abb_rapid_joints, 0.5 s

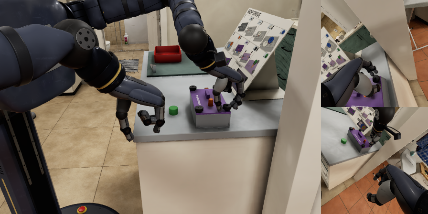R joints 100 54 -96 127 77 -56 32, 452 -107 1006, 0 0 -100, 69 72 0, 27, tips 15 17 124, 15 75 125, 6 43 74, -10 41 66, -21 39 59. L joints 105 30 -114 100 65 -84 113, 585 170 951, -1 0 -100, -77 -64 0, 31, tips 14 -24 124, 23 -70 126, 6 -70 125, -10 -41 59, -22 -41 52. Torso joints 674. Base. Camera 655 -510 1286, -34 83 -45, 93 35 -4
T_ROB_R: MoveAbsJ [99.6,54.3,-95.5,126.8,77.2,-55.8,32.0], vmax, fine, tool0;
T_ROB_R: g_MoveTo 26.8;
T_ROB_R: Set_thumb [15.3,17.5,124.4];
T_ROB_R: Set_index [15.2,75.4,125.2];
T_ROB_R: Set_middle [6.5,43.1,73.7];
T_ROB_R: Set_ring [-9.8,40.6,65.6];
T_ROB_R: Set_little [-21.5,39.3,59.4];
T_ROB_L: MoveAbsJ [104.7,30.0,-114.3,100.0,64.9,-84.4,113.0], vmax, fine, tool0;
T_ROB_L: g_MoveTo 30.8;
T_ROB_L: Set_thumb [14.5,-24.0,124.4];
T_ROB_L: Set_index [23.3,-69.8,125.6];
T_ROB_L: Set_middle [5.5,-69.8,125.5];
T_ROB_L: Set_ring [-10.4,-40.6,58.8];
T_ROB_L: Set_little [-22.1,-40.9,52.3];
Set_torso [673.8];
Set_base [0.0,0.0,0.0];

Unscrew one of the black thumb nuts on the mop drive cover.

T_ROB_R: MoveAbsJ [99.7,54.4,-95.5,126.7,77.4,-55.9,31.8], vmax, fine, tool0;
T_ROB_R: g_MoveTo 26.6;
T_ROB_R: Set_thumb [15.2,17.6,124.4];
T_ROB_R: Set_index [15.2,75.2,125.2];
T_ROB_R: Set_middle [6.5,43.4,73.5];
T_ROB_R: Set_little [-21.1,38.5,58.9];
T_ROB_L: MoveAbsJ [108.4,45.0,-119.0,105.2,67.4,-46.1,55.8], vmax, fine, tool0;
T_ROB_L: g_MoveTo 32.7;
T_ROB_L: Set_thumb [14.6,-22.9,124.4];
T_ROB_L: Set_index [23.2,-71.1,125.6];
T_ROB_L: Set_middle [6.4,-70.7,125.7];
T_ROB_L: Set_ring [-10.1,-40.3,64.2];
T_ROB_L: Set_little [-20.8,-39.1,58.4];
Set_torso [672.9];
